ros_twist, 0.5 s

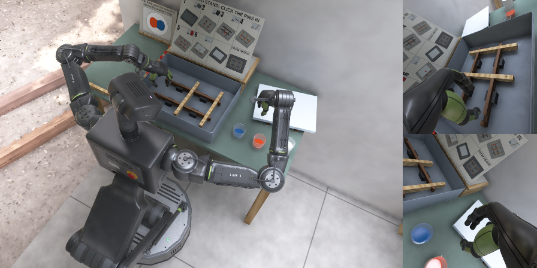R 448 -376 982, 0 0 -100, 87 50 0, 29, tips 15 25 124, 23 69 125, 6 68 125, -10 40 66, -21 39 59. L 386 99 941, 3 -4 -100, -66 75 -5, 38, tips 15 -21 124, 23 -73 125, 7 -74 126, -10 -40 66, -21 -39 60. Base. Camera -415 -462 2002, 51 21 -84, 46 -89 6

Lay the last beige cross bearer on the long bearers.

right_twist: {linear: {x: -0.001, y: 0.000, z: 0.000}, angular: {x: 0.00, y: 0.00, z: 0.00}}
right_gripper: {position: 0.028}
right_thumb: {thumb_x: 0.000, thumb_y: 0.000, thumb_z: 0.000}
right_index: {index_x: 0.000, index_y: 0.000, index_z: 0.000}
right_middle: {middle_x: 0.000, middle_y: 0.000, middle_z: 0.000}
right_ring: {ring_x: 0.000, ring_y: 0.000, ring_z: 0.000}
right_little: {little_x: 0.000, little_y: 0.000, little_z: 0.000}
left_twist: {linear: {x: -0.064, y: 0.233, z: 0.001}, angular: {x: 0.00, y: -0.01, z: 0.47}}
left_gripper: {position: 0.038}
left_thumb: {thumb_x: 0.000, thumb_y: 0.000, thumb_z: 0.000}
left_index: {index_x: 0.000, index_y: 0.000, index_z: 0.000}
left_middle: {middle_x: 0.000, middle_y: 0.000, middle_z: 0.000}
left_ring: {ring_x: 0.000, ring_y: 0.000, ring_z: 0.000}
left_little: {little_x: 0.000, little_y: 0.000, little_z: 0.000}
cmd_vel: {linear: {x: 0.000, y: 0.000}, angular: {z: 0.000}}
